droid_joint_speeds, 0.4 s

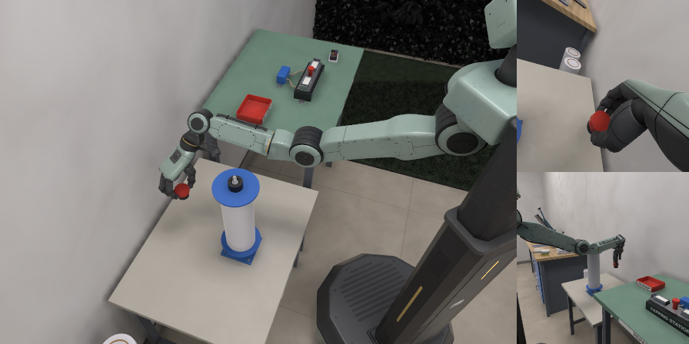R joints -49 59 41 30 -77 -54, 495 656 234, 0 0 -100, -22 98 0, 42, tips 20 25 149, 31 85 150, 8 86 150, -13 51 68. Torso joints 527. Base. Camera -367 730 1300, 59 -25 -77, -40 -91 -2

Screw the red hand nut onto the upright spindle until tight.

[0.00, 0.01, -0.03, 0.00, 0.02, -0.01, 0.77, 0.000, 0.000, 0.000, 0.000, 0.000, 0.000, 0.000, 0.000, 0.000, 0.000, 0.000, 0.000, 0.041, 0.000, 0.000, 0.000]
